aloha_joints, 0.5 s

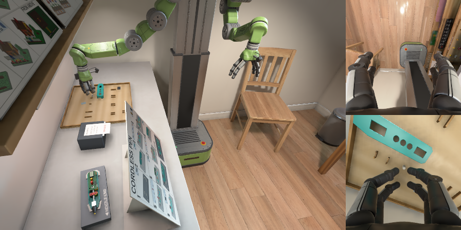R joints 89 31 7 48 148 104 29, 95 -721 48, 1 0 -100, 87 50 1, 16, tips 19 -16 147, 18 16 147, -18 16 146, -18 -16 147. L joints -5 -55 85 86 111 158 -154, 347 172 239, 0 0 -100, 0 -100 0, 126, tips 18 74 147, 18 -74 147, -18 -74 147, -18 74 147. Torso joints 825. Base. Camera 1224 -475 734, -75 21 -63, 23 97 5
[-0.089, -0.958, 1.489, 1.499, 1.944, 2.755, -2.680, 1.00, 0.018, 0.074, 0.147, 0.018, -0.074, 0.147, -0.018, -0.074, 0.147, -0.018, 0.074, 0.147, 1.547, 0.546, 0.125, 0.831, 2.580, 1.814, 0.507, 0.13, 0.019, -0.016, 0.147, 0.018, 0.016, 0.147, -0.018, 0.016, 0.146, -0.018, -0.016, 0.147, 0.825, 0.000, 0.000, 0.000]

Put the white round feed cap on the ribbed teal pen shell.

[-0.089, -0.958, 1.489, 1.500, 1.944, 2.755, -2.679, 1.00, 0.018, 0.074, 0.147, 0.018, -0.074, 0.147, -0.018, -0.074, 0.147, -0.018, 0.074, 0.147, 1.535, 0.591, 0.074, 0.761, 2.620, 1.714, 0.433, 0.13, 0.019, -0.016, 0.147, 0.018, 0.016, 0.147, -0.018, 0.016, 0.146, -0.018, -0.016, 0.147, 0.825, 0.000, 0.000, 0.000]
